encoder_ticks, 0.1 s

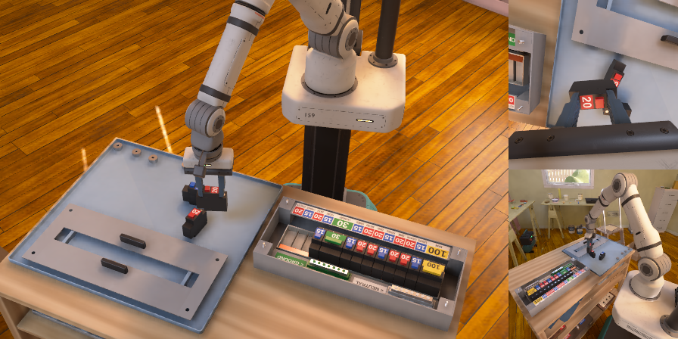R joints 26 36 101 -1 42 -33, 549 -238 956, 0 -1 -100, 13 -99 1, 39. Torso joints 556. Base. Camera 1563 72 2003, -72 -14 -68, -18 98 -2
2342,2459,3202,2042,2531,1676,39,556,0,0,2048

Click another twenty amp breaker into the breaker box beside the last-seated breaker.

2275,2447,3242,2048,2505,1513,0,556,0,0,2048
